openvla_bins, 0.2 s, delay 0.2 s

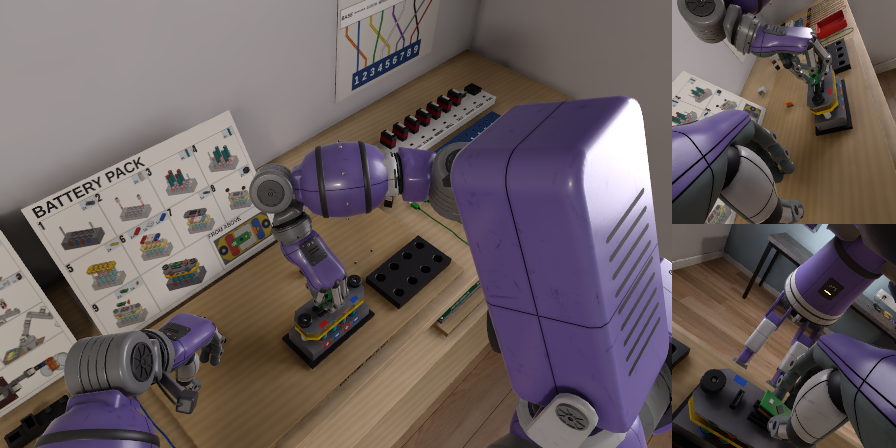R -20 125 907, -3 68 73, 69 54 -48, 13, tips 15 34 124, 24 63 125, 6 62 125, -10 42 56. L -196 213 757, -2 68 74, -31 69 -65, 27, tips 15 -26 125, 24 -68 125, 7 -68 126, -10 -41 66. Base. Camera 889, 3 -68 -73

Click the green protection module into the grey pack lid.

128 128 128 128 128 128 0 128 128 128 128 128 128 128 128 128 128 128 128 128 128 128 128 128 128 72 128 128 128 128 128 128 128 128 128 128 128 128 128 128 128
